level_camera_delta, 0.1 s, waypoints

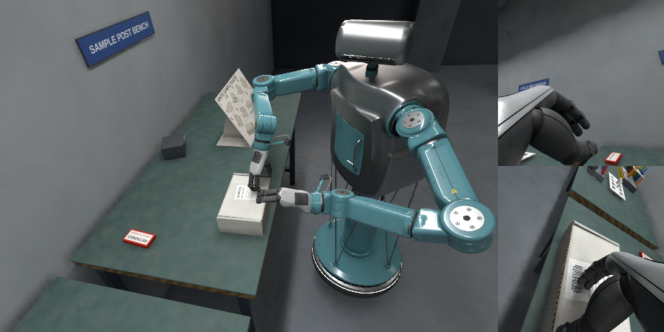R -15 704 811, 14 97 18, -60 23 -76, 68, tips 15 6 125, 21 88 126, 5 90 125. L -14 595 605, -80 44 42, 60 67 43, 20, tips 15 -29 125, 21 -64 125, 4 -64 125. Base. Camera 1604, -6 61 79, 99 10 0

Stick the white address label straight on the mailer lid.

R500500470501500499501t500500500i501501500m500499500 L499502500500500500501t501500500 B500500500
